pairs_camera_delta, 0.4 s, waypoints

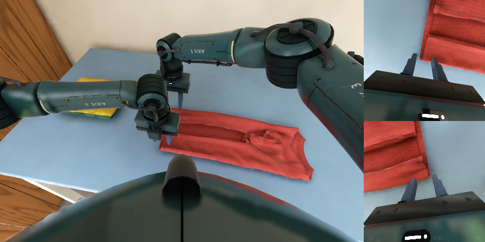R -31 -66 626, 0 64 77, -98 -15 12, 40. L -62 56 535, 0 55 83, 98 16 -11, 38. Base. Head 0 52. Camera 1286, 0 -62 -79

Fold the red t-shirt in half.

R: position x=-11 y=+26 z=+23 rotation rx=+0.5 ry=+2.1 rz=-1.7 | L: position x=-1 y=+21 z=+25 rotation rx=-2.5 ry=+1.8 rz=-1.5 | base forward=+0 left=+0 turn_left=+0.0 | head pan=+0.1 tilt=+0.0
